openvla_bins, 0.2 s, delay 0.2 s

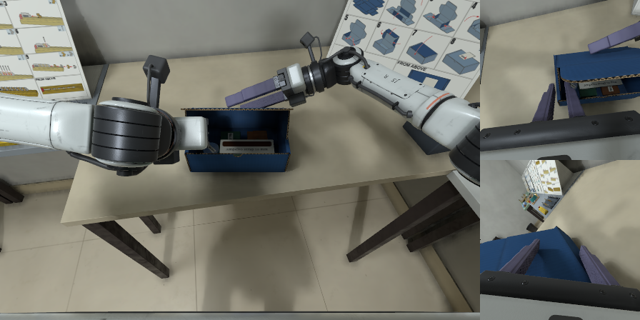R -3 -138 594, -91 25 34, 34 -3 94, 92. L -113 -55 501, 1 -11 99, 100 -3 -1, 22. Base. Head 0 54. Camera 1298, 0 -59 -81

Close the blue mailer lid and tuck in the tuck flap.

128 128 128 128 128 128 183 113 122 106 124 128 129 0 128 128 128 128 128
